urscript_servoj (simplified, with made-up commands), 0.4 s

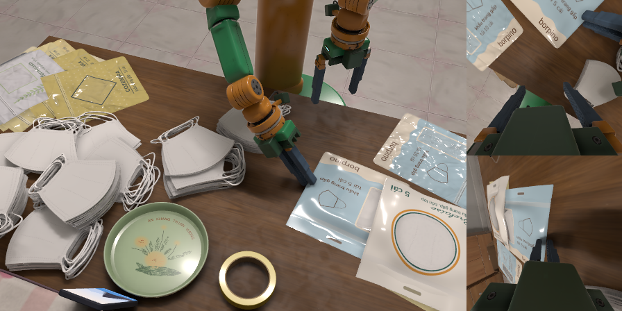R joints -2 15 -7 62 64 -37 16, 360 -148 20, 49 43 -76, -58 -50 -65, 10. L joints 7 -7 -54 91 2 -101 55, 226 -28 104, 0 0 -100, 0 -100 0, 80. Torso joints 539. Camera 808 -474 755, -59 22 -78, 34 94 0
right: servoj([-0.0277, 0.2614, -0.1303, 1.0795, 1.1108, -0.6372, 0.2737])
right: rq_move(222)
left: servoj([0.1201, -0.1224, -0.9464, 1.5916, 0.0270, -1.7621, 0.9565])
left: rq_move(0)
set_torso([0.539])

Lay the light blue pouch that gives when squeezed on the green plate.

right: servoj([-0.0202, 0.2583, -0.1315, 1.0701, 1.1102, -0.6373, 0.2731])
right: rq_move(247)
left: servoj([0.1205, -0.1229, -0.9463, 1.5899, 0.0271, -1.7616, 0.9564])
